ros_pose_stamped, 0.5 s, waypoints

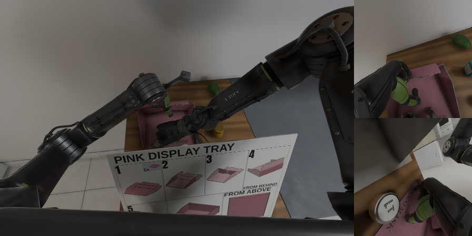R 365 53 14, 36 15 -92, -39 92 0, 50, tips 10 3 124, 12 93 125, 6 43 73, -10 40 65, -22 39 59. L 465 48 88, -5 -29 -95, -92 -36 16, 24, tips 16 -19 107, 17 -73 105, 6 -43 74, -10 -40 66, -21 -39 60. Base. Head 2 56. Camera 91 2 575, 56 2 -83, 3 -100 0
right_pose: {position: {x: 0.3652, y: 0.0525, z: 0.0145}, orientation: {x: -0.196, y: 0.960, z: 0.040, w: 0.197}}
right_gripper: {position: 0.0502}
right_thumb: {thumb_x: 0.0098, thumb_y: 0.0032, thumb_z: 0.1241}
right_index: {index_x: 0.0116, index_y: 0.0934, index_z: 0.1250}
right_middle: {middle_x: 0.0061, middle_y: 0.0434, middle_z: 0.0735}
right_ring: {ring_x: -0.0096, ring_y: 0.0401, ring_z: 0.0649}
right_little: {little_x: -0.0216, little_y: 0.0395, little_z: 0.0587}
left_pose: {position: {x: 0.4653, y: 0.0479, z: 0.0885}, orientation: {x: 0.822, y: -0.550, z: 0.062, w: 0.137}}
left_gripper: {position: 0.0240}
left_thumb: {thumb_x: 0.0161, thumb_y: -0.0188, thumb_z: 0.1068}
left_index: {index_x: 0.0169, index_y: -0.0726, index_z: 0.1054}
left_middle: {middle_x: 0.0061, middle_y: -0.0431, middle_z: 0.0744}
left_ring: {ring_x: -0.0097, ring_y: -0.0400, ring_z: 0.0665}
left_little: {little_x: -0.0212, little_y: -0.0393, little_z: 0.0600}
base: {forward: 0.0000, left: 0.0000, turn_left: 0.000}
head: {pan: 0.034, tilt: 0.973}

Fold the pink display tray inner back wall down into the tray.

right_pose: {position: {x: 0.3669, y: 0.0500, z: 0.0030}, orientation: {x: -0.196, y: 0.961, z: 0.034, w: 0.191}}
right_gripper: {position: 0.0521}
right_thumb: {thumb_x: 0.0149, thumb_y: 0.0008, thumb_z: 0.1245}
right_index: {index_x: 0.0150, index_y: 0.0921, index_z: 0.1257}
right_middle: {middle_x: 0.0061, middle_y: 0.0434, middle_z: 0.0736}
right_ring: {ring_x: -0.0096, ring_y: 0.0401, ring_z: 0.0646}
right_little: {little_x: -0.0212, little_y: 0.0395, little_z: 0.0579}
left_pose: {position: {x: 0.4602, y: 0.0472, z: 0.0590}, orientation: {x: 0.822, y: -0.550, z: 0.058, w: 0.139}}
left_gripper: {position: 0.0247}
left_thumb: {thumb_x: 0.0161, thumb_y: -0.0189, thumb_z: 0.1068}
left_index: {index_x: 0.0153, index_y: -0.0751, index_z: 0.1087}
left_middle: {middle_x: 0.0064, middle_y: -0.0435, middle_z: 0.0746}
left_ring: {ring_x: -0.0098, ring_y: -0.0401, ring_z: 0.0666}
left_little: {little_x: -0.0214, little_y: -0.0396, little_z: 0.0595}
base: {forward: 0.0001, left: 0.0000, turn_left: 0.000}
